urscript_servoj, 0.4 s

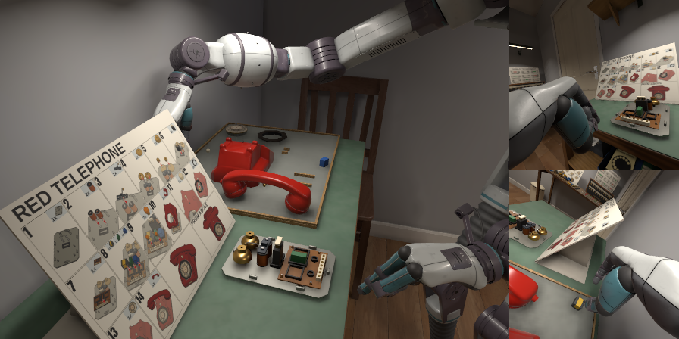R joints 61 43 -35 75 77 -66 -38, 819 -341 124, 3 4 -100, 67 74 5, 21, tips 21 29 154, 22 87 155, 9 54 93. L joints -2 14 -8 121 -4 -24 42, 579 148 45, 61 -37 -70, -79 -24 -57, 0, tips 29 -54 100, 26 -59 153, 8 -54 93. Torso joints 523. Base. Camera 924 523 503, -31 -84 -44, -94 34 1
servoj([1.0610, 0.7489, -0.6039, 1.3112, 1.3486, -1.1526, -0.6582]) # right
rq_move(210) # right
set_thumb([0.021, 0.029, 0.154]) # right
set_index([0.022, 0.087, 0.155]) # right
set_middle([0.009, 0.054, 0.093]) # right
servoj([-0.0367, 0.2526, -0.1475, 2.1177, -0.0760, -0.4114, 0.7350]) # left
rq_move(255) # left
set_thumb([0.029, -0.054, 0.100]) # left
set_index([0.026, -0.059, 0.153]) # left
set_middle([0.008, -0.054, 0.093]) # left
set_torso([0.523])
set_base([0.000, 0.000, 0.0000])

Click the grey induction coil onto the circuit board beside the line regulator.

servoj([1.0492, 0.7481, -0.6041, 1.3143, 1.3348, -1.1355, -0.6422]) # right
set_middle([0.009, 0.054, 0.092]) # right
set_thumb([0.030, -0.055, 0.100]) # left
set_index([0.026, -0.060, 0.154]) # left
set_base([0.000, 0.000, -0.0003])
